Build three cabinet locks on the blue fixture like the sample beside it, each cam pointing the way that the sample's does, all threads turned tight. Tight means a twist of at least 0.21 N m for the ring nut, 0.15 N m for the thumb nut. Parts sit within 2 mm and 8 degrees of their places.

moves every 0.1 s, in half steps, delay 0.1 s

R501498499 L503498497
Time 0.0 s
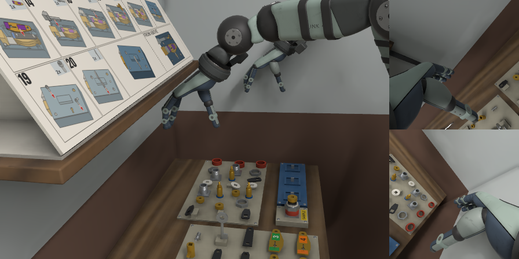C520 R548568512500600501403500524081t513490603i518589604m503590605r489590602e596506450 L497565435500600500597500476081t513510603i518411604m503411605r489410602e572510378

L513498490
L530500479
L548498466
L563498458
L563498458
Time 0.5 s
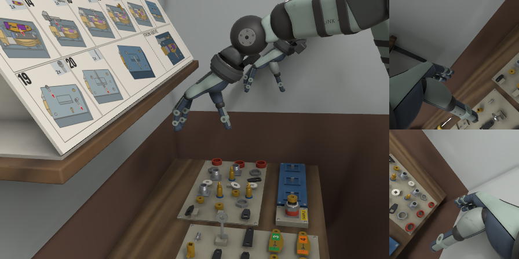C520 R548568512500600500403500524081t513490603i518589604m503590605r489590602e596506451 L504565430500600500597500476081t513510603i518411604m503411605r489410602e575507373

L551500464
L531500478e507492470
L513498490
hold
L501500499
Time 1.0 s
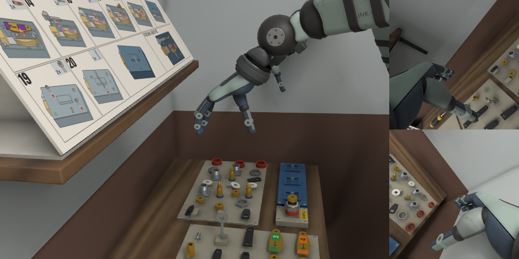C520 R548568512500600500403500524081t513490603i518589604m503590605r489590602e596506451 L514565424500600500597500476081t513510603i518411604m503411605r489410602e581502363

R503498497
B496503505
B485511518
B472520534
B464525544
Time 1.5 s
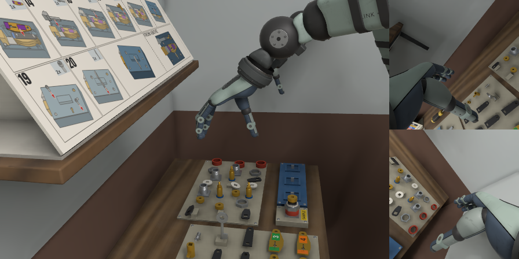C520 R546569506500600500402501520081t513490603i518589604m503590605r489590602e597506447 L515566418501600499598499480081t513510603i518411604m503411605r489410602e584502359

B464526544
B472521535
B484512519
hold
hold
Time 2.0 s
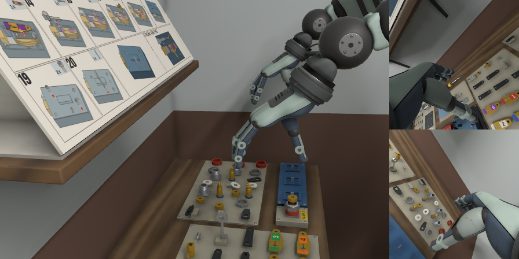C520 R548567478500600501400499508081t513490603i518589604m503590605r489590602e604506427 L528565387500600501600500492081t513510603i518411604m503411605r489410602e603502339

hold
hold
hold
hold
hold
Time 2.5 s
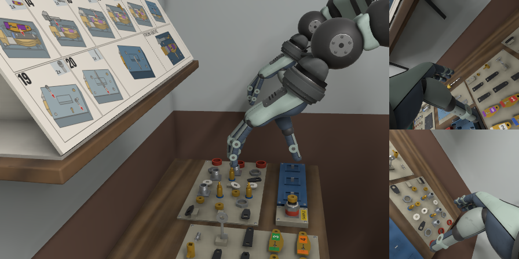C520 R548568481500600501400500508081t513490603i518589604m503590605r489590602e604506428 L527565389500600500600500492081t513510603i518411604m503411605r489410602e602502339

hold
R500498500 L500498500
R503490497e500494500 L503490497e500494500
R506478497e499482501 L504478496e499482501
R504468499e497470500 L503468497e497468500
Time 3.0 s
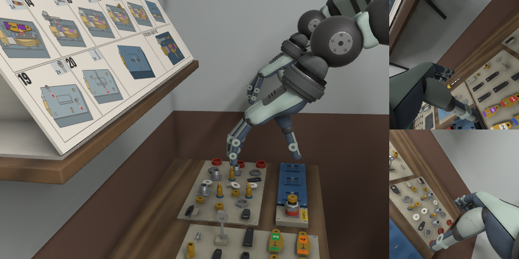C520 R547567481500600500400500508081t513490603i518589604m503590605r489590602e605505428 L527564389500600500600500492081t513510603i518411604m503411605r489410602e603502339

R501458499e499460501 L501458499e497462500
R501450499e501458501 L501450499e499458501
R501446499e501458501 L503448500e501458501
R503452497e500460500 L504454499e499460501
R503458497e499460501 L503458497e499460501
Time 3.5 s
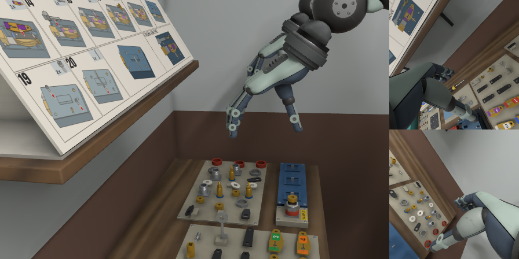C520 R547554481500600500400500508081t513490603i518589604m503590605r489590602e605495428 L527552389500600500600500492081t513510603i518411604m503411605r489410602e603492339

R501460499e499460501 L501460499e499460501
R501462499e496462501 L501462499e496460501
R501460499e497460500 L501460499e497460500
R501458499e497460500 L503458497e497460500
R503458497e499460501 L503458497e497460500
